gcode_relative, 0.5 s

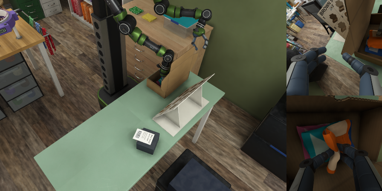R 533 43 64, -1 44 -90, -4 90 44, 0, tips 0 -8 143, 12 9 145, -12 7 145. L 606 288 268, 65 -48 -59, -76 -43 -49, 39, tips 0 29 145, 12 -27 147, -12 -27 147. Base. Camera 1198 -904 1204, -45 46 -77, 70 72 2

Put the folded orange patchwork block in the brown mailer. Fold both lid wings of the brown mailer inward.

T1 G91 G1 X0.4 Y-4.1 Z0.1 A-2.9 B-0.1 C0.1 S16.2
T1 M100 (thumb) 0.0 -17.2 5.8
T1 M100 (index) 0.0 13.2 3.6
T1 M100 (middle) 0.0 14.8 3.4
T2 G91 G1 X0.0 Y0.0 Z0.0 A0.0 B0.0 C0.0 S39.0
